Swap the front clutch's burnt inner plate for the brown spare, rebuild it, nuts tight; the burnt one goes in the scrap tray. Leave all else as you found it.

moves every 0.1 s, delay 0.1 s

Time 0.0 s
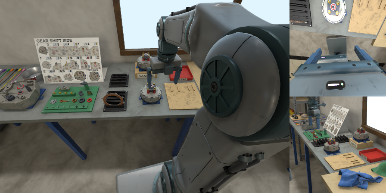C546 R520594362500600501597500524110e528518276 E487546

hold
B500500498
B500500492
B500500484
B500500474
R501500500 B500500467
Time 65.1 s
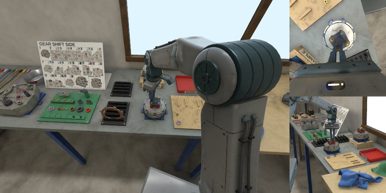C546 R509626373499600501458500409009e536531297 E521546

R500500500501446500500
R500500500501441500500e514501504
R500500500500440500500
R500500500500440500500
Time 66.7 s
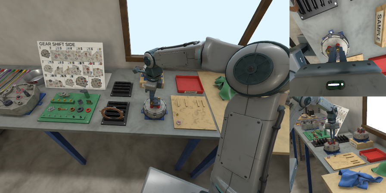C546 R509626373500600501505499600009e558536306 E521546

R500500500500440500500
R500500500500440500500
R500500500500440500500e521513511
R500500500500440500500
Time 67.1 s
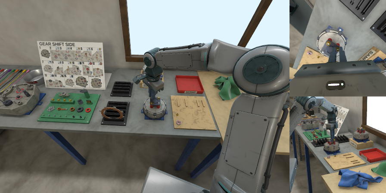C546 R510626373500600501425500566009e566541310 E521546

R500500500500444500500
R500500500500451500500
R500500500500465500500
R500500500500484501500
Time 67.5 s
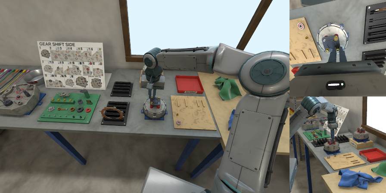C546 R509626373500600501400500502009e571546314 E521546

hold
R500500500500500500500
hold
R500500500500500500512
hold
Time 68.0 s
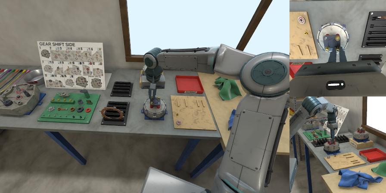C546 R509626373500600501400500498017e572547314 E521546

hold
hold
R500500499500513500500
R500500500500537500500
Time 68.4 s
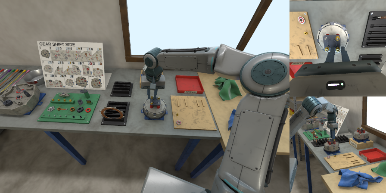C546 R509626373500600501400500505021e571546313 E521546

R500500500500554500500e485487491
R500500500500559500500
R501500500500560500500
R500499500500560500500
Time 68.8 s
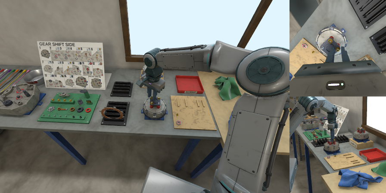C546 R509626373500600501437499578021e564540309 E521546

R500500500500560500500
R500500500500560500500
R500500500500560500500
R500499500500560500500e487494493
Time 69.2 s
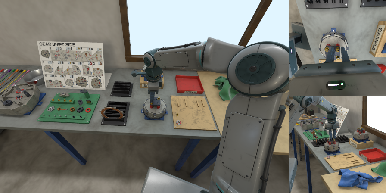C546 R509626373500600501521499598021e556535305 E521546

R501500500499560501500
R501500500500560501500
R500500500500560500500
R499499499500560500500
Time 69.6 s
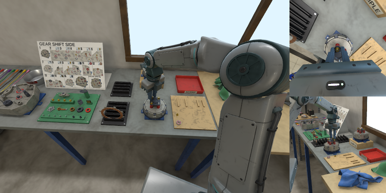C546 R509626373499600501590500544021e550533302 E521546

R500500500499560500500
R500500500499560500500
R500500500500560500500
R500499500500560500500
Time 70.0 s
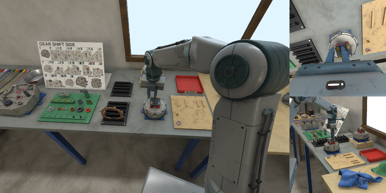C546 R509626373499600501591501458021e544532300 E521546

R501500500500560500500
R501500500500560500500
R500500500500560500500
R500500500500560500500e492500498
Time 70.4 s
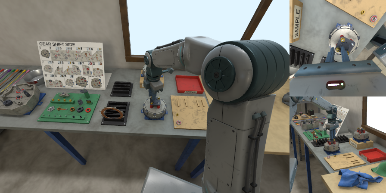C546 R509626373499600501524501403021e539531298 E521546

R500500500500556500500
R500500500500549500500
R500500500500535500479
R500500500500517500500
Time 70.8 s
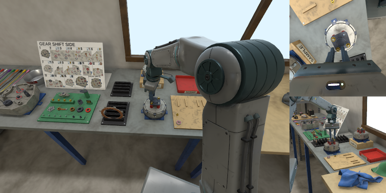C546 R509626373500600501455501411010e536531297 E521546

hold
hold
R501500500500486500500
R501500500500463500500
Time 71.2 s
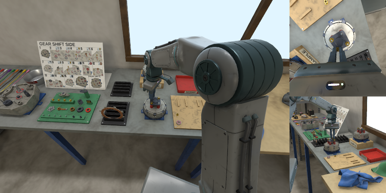C546 R509626373500600501458501409009e536531297 E521546

R501500500500446500500
R501500500500440500500
R501500500500440500500
R501500500500440500500
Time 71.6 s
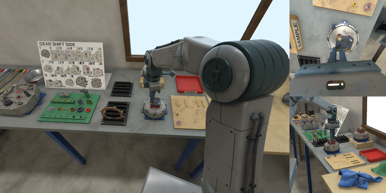C546 R509626373499600501540501408009e540531298 E521546

R501500500501440500500
R500500500501440500500
R500500500500440499500e514503506
R500500500500440499500
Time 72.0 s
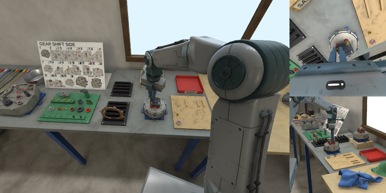C546 R509626373500600501596501474009e545532300 E521546

R500500500500440500500
R500500500500440500500
R500500500500440500500
R500500500500440500500
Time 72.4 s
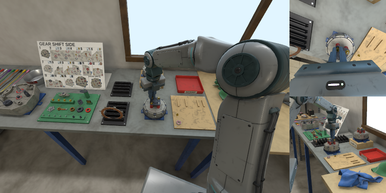C546 R509626373500600500581500559009e551533302 E521546

R500500500500440500500
R500500500500440500500e518507508
R500500500500440500500
R500500500500440501500
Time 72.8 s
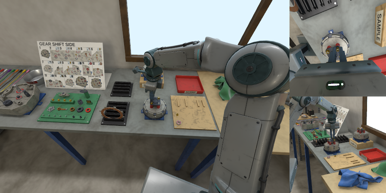C546 R509626373500600501505499600009e558536306 E521546

R500500500500440501500
R500500500500440500500
R500500500500440500500
R500500500500440500500e521515511
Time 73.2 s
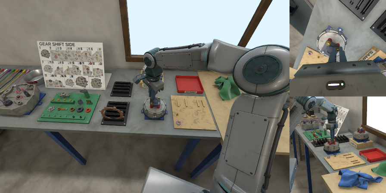C546 R510626373500600500425500567009e565541310 E521546

R500500500500443500500
R500499500500450500500
R500499500500465500500
R500499500500484500500
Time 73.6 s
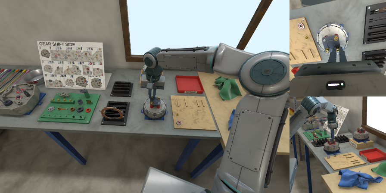C546 R509626373500600500400500501009e571546314 E521546

hold
hold
R500499499500500500512
hold
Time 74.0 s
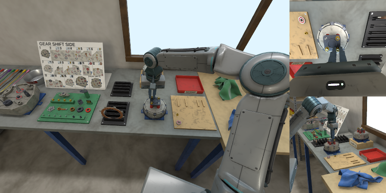C546 R509626373500600500400500498011e572546314 E521546

hold
R500500500
R500501500500504500500
R500501500500525500500
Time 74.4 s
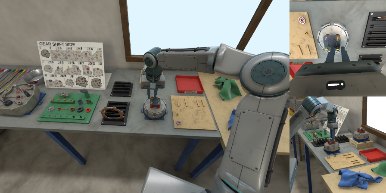C546 R509626373500600500400500500021e571546314 E521546

R500500500500547500500
R500499500500558501500
R500500500500560501500e484487490
R501500500500560500500
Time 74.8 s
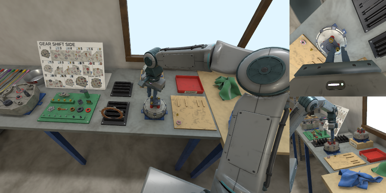C546 R509626373499600501429499570021e565540309 E521546

R500500500500560500500
R500499500500560500500
R500500500499560500500
R500500500499560500500
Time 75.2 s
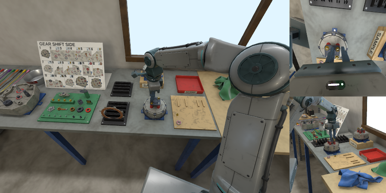C546 R509626373499600500511500599021e557536305 E521546

R500500500500560500500e486494494
R500499500500560500500
R500500500500560500500
R500500500500560500500
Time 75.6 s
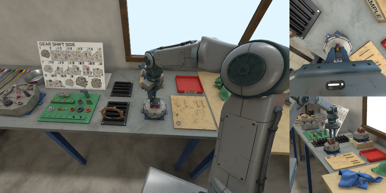C546 R509626373499600501584500554021e551533302 E521546

R500500499499560500500
R501500500499560500500
R500500500500560500500
R500499500500560500500
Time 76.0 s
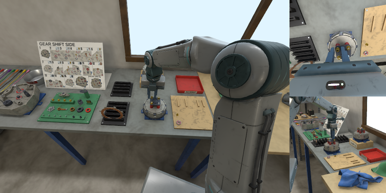C546 R509626373499600501595501468021e545532300 E521546

R500499500500560500500
R500500500500560500500
R500500500500560500500e492499497
R500500500500560500500
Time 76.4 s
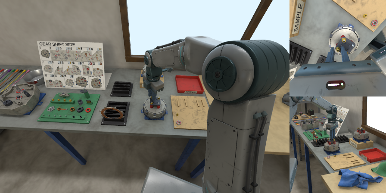C546 R509626373500600501535501406021e540531298 E521546

R501500500500559500500
R500500499500553500500
R500500500500543500479
R500500500500525500500
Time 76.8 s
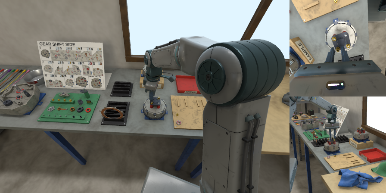C546 R509626373500600501459501409016e536531297 E521546

R500500500500509500500
hold
R500500500500496500500
R500500500500475500500
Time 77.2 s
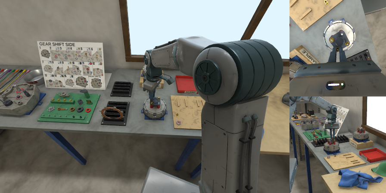C546 R509626373500600501453501412009e535531296 E521546

R500500500500453500500
R500500500500442500500
R500500500500440500500
R500500500500440500500
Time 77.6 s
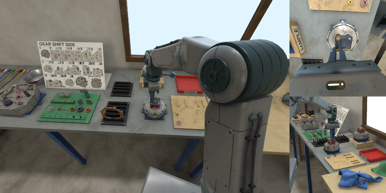C546 R509626373500600501529501404009e539531298 E521546

R500500500500441500500
R500500500500441500500e514503505
R500499500500440500500
R500499500500440500500
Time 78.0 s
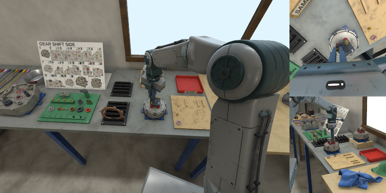C546 R509625373499600500593501462009e545532300 E521546

R500499500500440500500
R500499500501440500500
R500499500501440500500
R500499500500441500500
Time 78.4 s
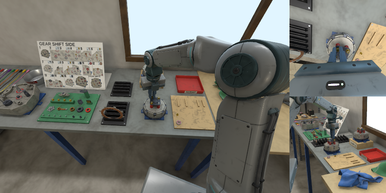C546 R509625373500600501588500548009e550533302 E521546

R500499500500441500500e517506508
R500499500500440500500
R500499500500440500500
R500499500500440500500
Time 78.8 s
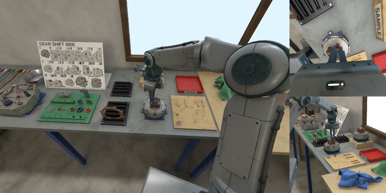C546 R509625373500600500518500598009e557536305 E521546

R500499500500440500500
R500499500500440500500
R500499500500442500500e520511510
R500499500500449501500
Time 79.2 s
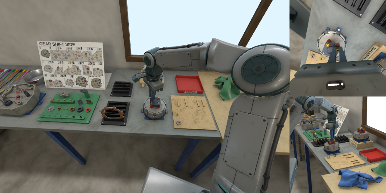C546 R509625373500600500435500576009e564540309 E521546

R501499500500460501500
R500499500500477500500
R500498500
R500499500500499500500
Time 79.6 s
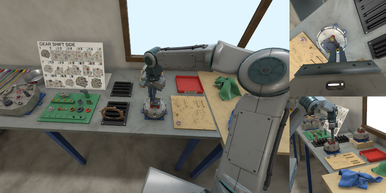C546 R509625373500600500411500546009e568542311 E521546

hold
hold
R500496499
R501492499500501500500
R504492500500505500500
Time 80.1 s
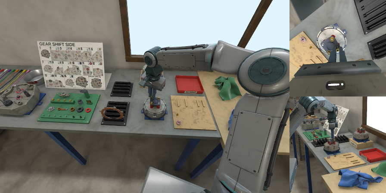C546 R509624373499600500412499547009e568542310 E521546

R510495500500512500500
R521497500500525500500
R531499499500538500500
R537500500500546500500
